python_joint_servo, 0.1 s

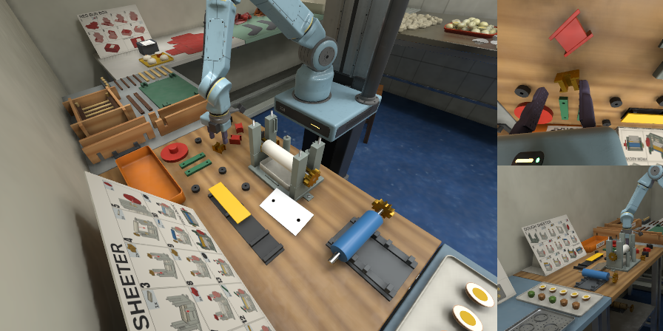R joints 18 42 23 116 -41 33 4, 517 -5 50, 0 0 -100, -30 95 0, 52. Torso joints 541. Base. Camera 816 563 539, -41 -59 -70, -78 62 -6
arm.servo_j([0.306, 0.728, 0.394, 2.025, -0.721, 0.576, 0.061])
arm.gripper.move(0.052)
torso.move(0.541)
base.move(0.000, 0.000, 0.000)

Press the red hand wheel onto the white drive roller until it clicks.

arm.servo_j([0.328, 0.682, 0.394, 1.973, -0.678, 0.618, 0.082])
